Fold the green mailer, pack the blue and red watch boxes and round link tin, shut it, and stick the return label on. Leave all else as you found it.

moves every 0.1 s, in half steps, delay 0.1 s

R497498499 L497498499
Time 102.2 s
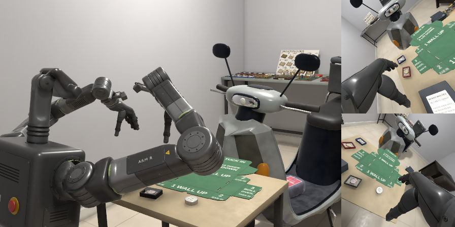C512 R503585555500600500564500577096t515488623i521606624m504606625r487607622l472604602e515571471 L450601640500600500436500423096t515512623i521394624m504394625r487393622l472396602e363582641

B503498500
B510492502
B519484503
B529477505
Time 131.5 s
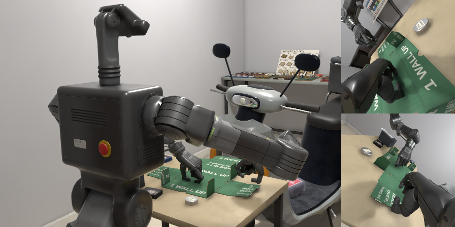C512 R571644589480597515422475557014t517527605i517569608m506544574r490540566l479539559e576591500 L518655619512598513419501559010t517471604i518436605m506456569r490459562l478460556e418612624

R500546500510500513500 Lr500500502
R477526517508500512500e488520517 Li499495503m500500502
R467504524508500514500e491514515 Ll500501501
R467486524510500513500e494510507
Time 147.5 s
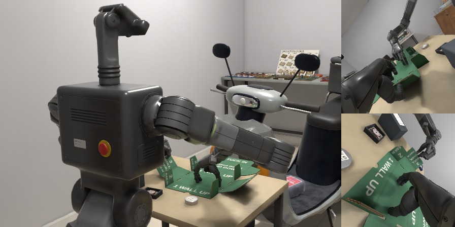C512 R533650609511598518419499558079t515501624i525598625m506592625r490540566l479540559e573592516 L489639645542586470430552550016t517475606i517430608m506457574r490460566l478461560e396608625

Rt501502501i501500501
Ri500499500 L498502501
Ri500498500 L492516506495500494500
Ri500497500 L484532514492500488500t499500500
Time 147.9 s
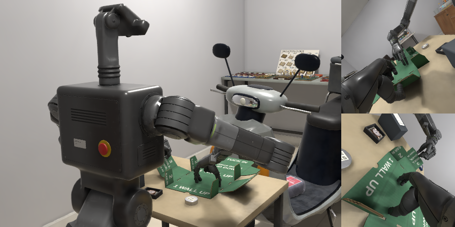C512 R533650609511598518419499558079t515501625i525597625m506592625r490540566l479540559e573592517 L489640645542585470430552550016t517475606i517430608m506457574r490460566l478461560e396609625

Ri500496500 L487544510490502487500
Ri500495501 L495546504492502488500
Rt502503500i500495501 L512538492495500494500
Rt502504500i500494501 L523522483
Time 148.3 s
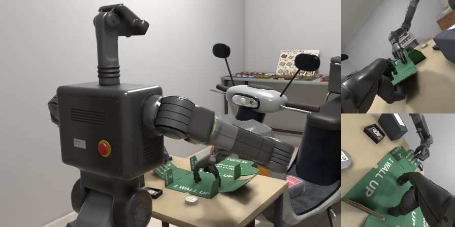C512 R533650609511598518419499558079t514500625i524597625m506592625r490540566l479540559e573592517 L487648647550579464436561546016t517475606i517430608m506457574r490460566l478461560e401613622

Ri500493501 L519506485502500504500t500501500e502500499
Rt502505500i500492501 L512496488502500504500e493496503
Ri500491501 L513476490503500505500t501502501
Ri500490501 L518454487506500508500
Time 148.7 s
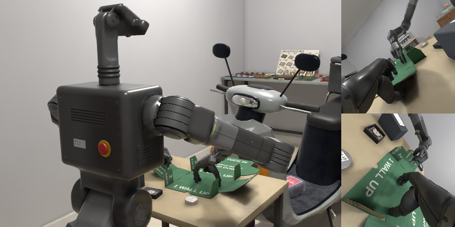C512 R532650609511598518419498558079t514500624i524596625m506592625r490540566l479540559e573592517 L490648644548580465435559547017t516476606i517430608m506457574r490460566l478461560e400612623

Rt503506501 L525442482510500513500t501501500
Ri499489502 L533442476511500515500t501500500
Ri499488501 L545448468511500515500
Rt503506501 L551456463511500515500
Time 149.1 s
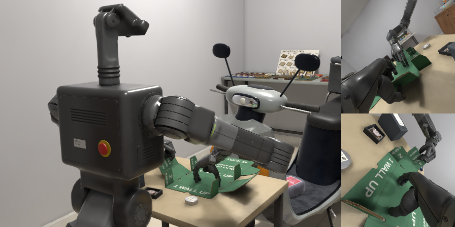C512 R532650609511598518419498558078t515501624i524595625m506592625r490540566l479540559e573592517 L496637640540587471429549551018t517477607i517430608m506457574r490460566l478461560e400608626

Ri500488501 L558466458509500516500t500498499
Ri500489501 L558472458509500516500
Ri500489501 L529466478508500514500
R506514495 L493454503508500512500t500497499
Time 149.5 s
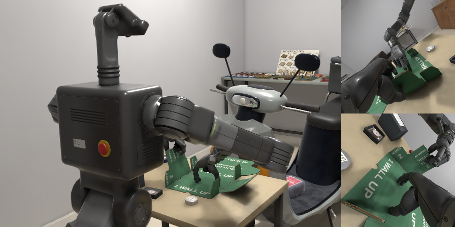C512 R532650609511598518419498558076t515502625i524593625m506592625r490540566l479540559e573592517 L506630633530593479425537555019t517478607i517430608m506456574r490459566l478461560e406604630

R505500496i500489501 L463446526509500511500r500501500
R504488494i500489501 L452454535510500513500t499497499e471456524
R503486497t500499499 L467470524
Rt498496499i500503499 L485488507502500504500t499500500
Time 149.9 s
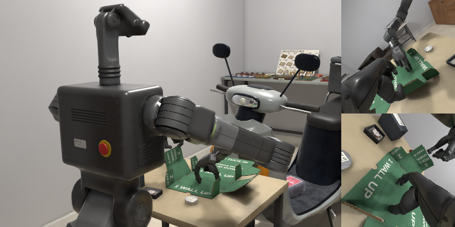C512 R533648609512598517419500558066t517506625i524583626m506592625r490540566l479540559e574591516 L499621639522596485422526556016t517474606i517430608m506456574r490460566l478461560e402596634

Ri500508499 L498498496t500501501
Ri500509499 Lt500502501
hold
hold
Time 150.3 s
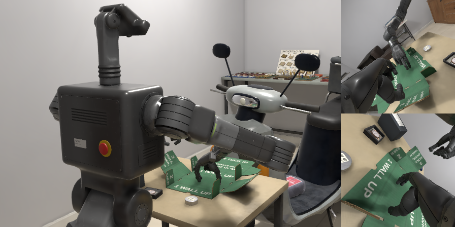C512 R533648609512598517419500558074t515502624i524590625m506592625r490540566l479540559e574591517 L498620639521597485422526556016t517475607i517430608m506456574r490460566l478461560e402596635

hold
L498500496
R499498498
hold
hold
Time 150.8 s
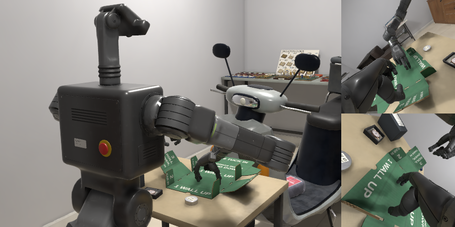C512 R533648609512598517419500558074t515502624i524591625m506592625r490540566l479540559e574591517 L498620639521597485422526556017t517476607i517430608m506456574r490460566l478461560e402597634

Lt500501501i500499502m500500501
Lt501506508i500492510m499499511
Lt501518516i501478517m498486535
Lt500529516i503469514m499463547
Lt501528509i506474506m501443538
Lt498519501i506487500m502456517
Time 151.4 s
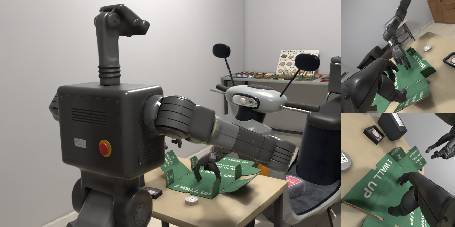C512 R533648609512598517419500558074t515502624i524591625m506592625r490540566l479540559e574591517 L498620639521597485422526556065t517499625i519402626m504435617r490460566l478461560e402597634

Lt498509498i504496499m502473502
Lm500488499
hold
R504488500t500506500i500495500m500495500 L505500502501500502500t499494501i500505501m500506500
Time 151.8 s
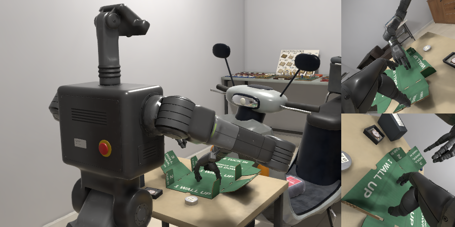C512 R533648609512598517419500558074t515502624i524591625m506592625r490540566l479540559e574591517 L498620639521597485422526556096t516512623i524395624m506395625r490460566l478461560e402597634

R513462505499500503500t500512500i500489500m500490500 L518506510504500505500t499489501i500510501m500512500
R524440509495500504500t500513500i500487500m500488500 L532510516506500508500t500484501i500512501m500512500
R532438512493500503500t500512500i500488500m500488500 L535512519507500510500t500487500i500511500m500511500
R536446512493500503500t500510500i500488500m500488500 L535514519509500511500t500488500i500511500m500512500
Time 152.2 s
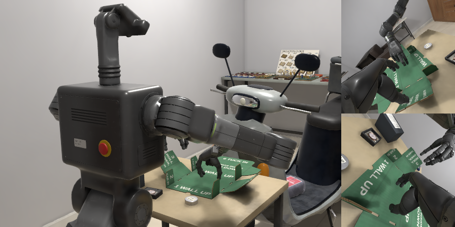C512 R537640610510598515419500558052t515514624i524580625m506582625r490540566l479540559e575586518 L503622641517598487421521557077t515499624i524406626m506407625r490460566l478461560e409595636

R537456514495500504500t500509500i500488500m500488500 L533516518509500509500t500487500i500510500m500512500
R542464516494500505500t500509500i500493500m500489500 L533518515507500510500t500486500i500510500m500512500
R553474520492500506500t500507500i500495500m500495500 L532520516506500508500t500488500i500511500m500512500
R561484523490500507500t500502500m500497500e495482533 L533518518508500507500t500491500i500511500m500512500
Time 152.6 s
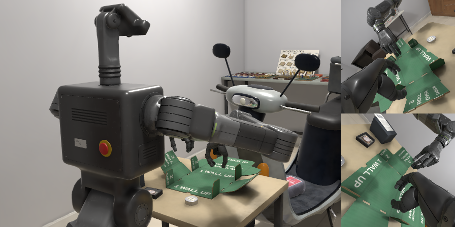C512 R546631614507599510419500558028t515525624i524568625m506567625r490540566l479540559e576582522 L510626646509599492419512558048t515483624i523419626m506422625r490460566l478461560e419593636

R560494525490500507500i500501500m500500501 L533518518509498509500t500491500i500512500m500511500
R559502523492500506500t500505499i500497499m500496499r500500499 L533518518509498509500t500493500i500506500m500505500
R558510522492500506500t499500500i500499500m500499500r499500500 L533518518509500509500t500497500i500506500m500504500
R550512517491500504500t500503500m500498499 L526514514506500508500i500502500
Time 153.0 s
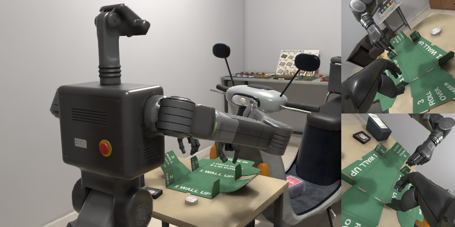C512 R559631619501600503419499558022t515528624i524566625m506565625r490540566l479540559e573581531 L517631650502600498419503558026t515473624i523431626m506433626r490460566l478461560e430591636

R524506509t501509497i499496499m500496498r500501498l500500498 L514506507503500503500t501492498i500507498m500506498r500499499l501500498
R505500502t500500501i500500501m500501500r500500501l500499500 Lt500499500i500502500m500501500r500499500l501500500
Rt500498501i500501501m500502501r500500501 Lt500499500i500501500m500499500
hold
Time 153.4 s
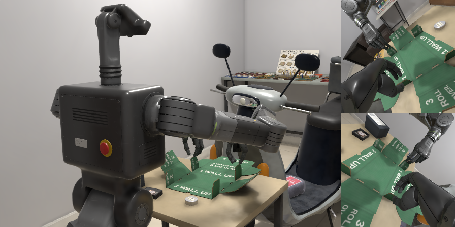C512 R564632620500600500419500558017t516532624i523564625m506563624r490540565l479539559e572580534 L520633652500600500419500558018t515470624i524436625m506437625r490459566l479461559e433590635

hold
Ri500500499 Lt500501500r500501500
R500498500
hold
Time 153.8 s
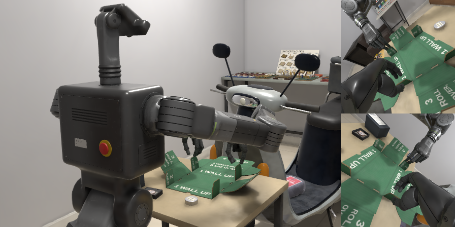C512 R564633620500600500419500558022t515529625i524565625m506565625r490540566l478539559e572580534 L519633652500600500419500558021t515471624i524435625m506435625r490460566l479461560e433590635

hold
hold
R497518499t500505500i500497501m500495500 L500516500498500501500t500496500i500505500m500504500
R497536499499500503500t500506500 L502534499m500505500
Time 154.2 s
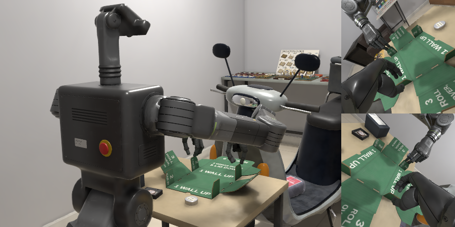C512 R564635620500600499419500558018t515530625i524564626m506563625r490540566l478539559e571581534 L520635652500600499419500558018t515470624i524437626m506436625r490460566l479461560e433590635

R497532499i500495500m500495500 L501530497t500496500i500505500m500505500
R498514501t500505500i500493500m500495500 L499514498t500496500i500506500m500505500
R497504499t500505500i500494500m500495500 L497504499i500505500m500505500
R497502499t500505500i500494500m500495500 L499502498t500496500i500506500m500505500
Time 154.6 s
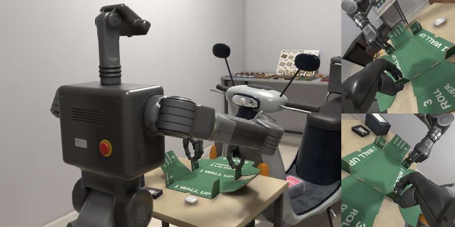C512 R563639621499600499419500558007t515536625i524558626m506557626r490540566l478539559e570583535 L520639652500600499419500558008t515466624i524443626m506442625r490460566l479461560e434592634

R499502498t500505500i500493500m500495500 L499502498t500496500i500506500m500505500
Rt500505500m500495500 Lt500496500i500505500m500505500
R497500499t500508497i499495498m500497498r500500499 L497500499t500496500m500505500
R497502499t502523489i497490494m499491494r500500497l501501498 L497500499t500493498i499505498m500503498l500500499
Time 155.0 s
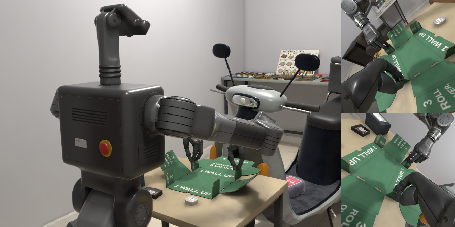C512 R564639621499600499419500558000t515539625i524553627m506553626r490540566l478539559e570583535 L520639652500600499419500558001t515464625i524448626m506448626r490460566l479461560e434592634

Rt505536480i495484491m498485490 L499502498t502478491i497512495m499509494r500500498l500500498
R498502496501500497500t505537478i495481490m498483490r500500497l501501497 L499504498502500499500t505465481i495518491m499514490r500500497l500500497
R494500492511500491500i498480490r500500497 L496500491510500493500t505463479i494519490m499516490r500500497
R491498484519500485500m497483490l500500498 L491500484520500486500t505463479i494521489m499517490r500500497l501500497
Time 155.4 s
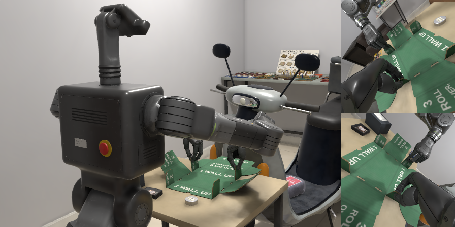C512 R563640621502600502419500558000t516542624i522553625m507553625r490540562l479540556e571584533 L520640651502600502419500558000t515461624i524449626m504449624r490460564l479461557e432593634

R486498480527500481500t504535480r500500497l500500498e528506432 L486500480528500480500r500500497
R484502479530500480500l500500498e525506429 L485502476530500480500r500500497l501499498e430522501
R483504477531500477500r500501497l500501498 L486504474532500479500r500500497l500500498
R482506475531500477500 L486508474534500478500
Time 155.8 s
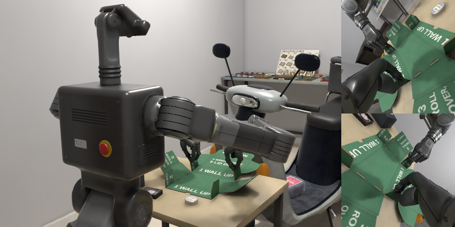C512 R561639618517596523419500558000t516542624i522553625m507554625r490540559l478540554e576585518 L518639648516596523418500558000t515461624i523449625m506449625r491460560l479460555e418598634

R484510474531500477500i497481491r500501498l500501498 L484510474531500477500r500499497l500500498
R483514473530500480500 L480514476529500478500
R481518473525500482500m498482489r500501498l500501498 L479518474525500482500
R481522473517500485500 L479522474520502486500t506464480r499499499l500499499
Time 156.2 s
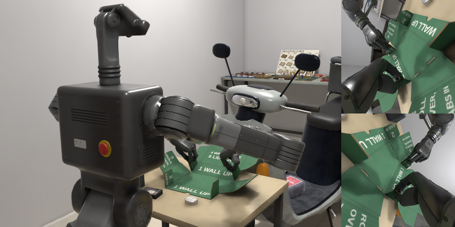C512 R557640613532584545419500558000t515542623i522553625m506553624r490541557l478541551e577587506 L515640643532584544418501558000t514460624i523449625m506449625r491460558l479460553e406603631

R484526474513500490500 L482526475514502492500
R485530476508500494500r500501499 L483530477509500496500
R487536477 L484536479r500499499l500499499
R490540478 L483540482
